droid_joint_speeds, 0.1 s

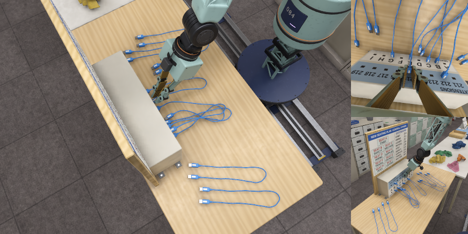R joints -5 42 116 19 -8 -14, 876 60 158, 49 0 -87, 1 100 0, 15. Torso joints 194. Camera 1017 463 1093, -15 -30 -94, -86 51 -2

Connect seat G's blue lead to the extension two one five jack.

[0.01, 0.02, -0.08, 0.11, 0.06, -0.12, 1.00, 0.000]
